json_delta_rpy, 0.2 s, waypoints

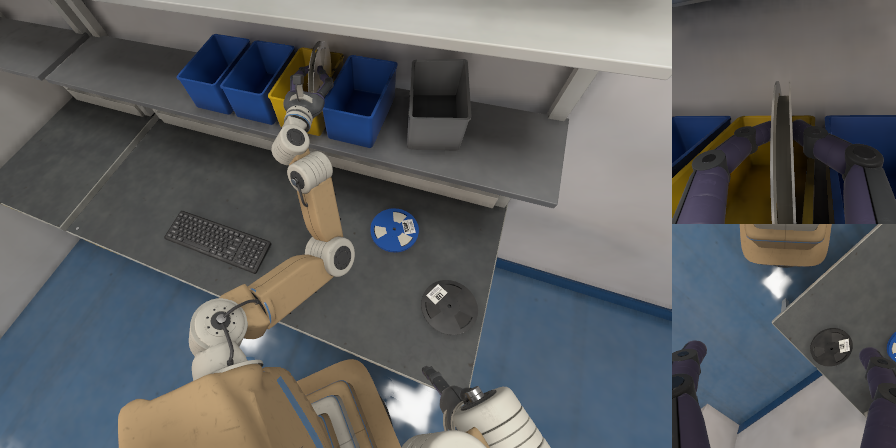R 347 6 492, 0 0 -100, 0 100 0, 126, tips 0 -74 146, 0 74 147. L 421 769 593, 56 83 1, 83 -56 -5, 7, tips 0 12 145, 0 -12 145. Camera 258 85 1105, 8 47 -88, 92 -38 -12

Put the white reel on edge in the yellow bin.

{"right": {"position": {"x": 0.0, "y": 0.4, "z": 0.0}, "rotation": {"roll": 0.1, "pitch": 0.0, "yaw": 0.0}}, "left": {"position": {"x": -0.6, "y": 0.2, "z": -6.2}, "rotation": {"roll": -0.3, "pitch": 0.1, "yaw": 0.0}, "grip": 0.00, "thumb": {"thumb_x": 0.0, "thumb_y": -27.5, "thumb_z": -15.7}, "index": {"index_x": 0.0, "index_y": 38.2, "index_z": -27.1}}}
